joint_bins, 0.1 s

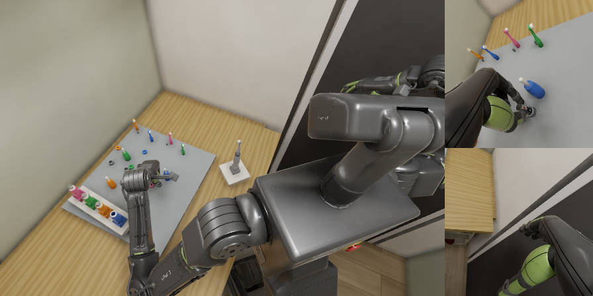R joints 68 105 -27 136 -70 78 -156, 284 -318 350, 1 0 -100, 96 29 0, 96, tips 15 -12 123, 21 106 124, 4 106 125, -13 107 122, -28 104 102. L joints -13 39 21 125 49 -80 -3, 371 362 64, 0 -1 -100, -98 21 0, 0, tips 15 -36 124, 16 -58 125, 6 -44 70, -9 -40 62, -21 -40 56. Torso joints 420. Base. Camera -83 285 848, 54 -22 -81, -31 -95 5

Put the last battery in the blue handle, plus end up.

128 128 128 128 128 128 128 255 128 128 128 128 128 128 128 128 128 128 128 128 128 128 128 131 133 133 131 136 121 130 0 128 128 128 128 128 128 128 128 127 128 128 127 128 128 127 128 128 128 128
